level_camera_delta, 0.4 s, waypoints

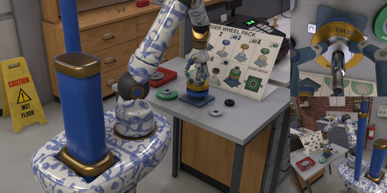R 224 624 1382, 0 100 0, -50 0 87, 38, tips 0 -28 146, 23 13 146, -23 14 145. Base. Camera 726, -1 45 89, 100 2 0

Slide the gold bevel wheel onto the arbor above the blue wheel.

R500486500500499500503t500498500i502501500m498501500 B499500500
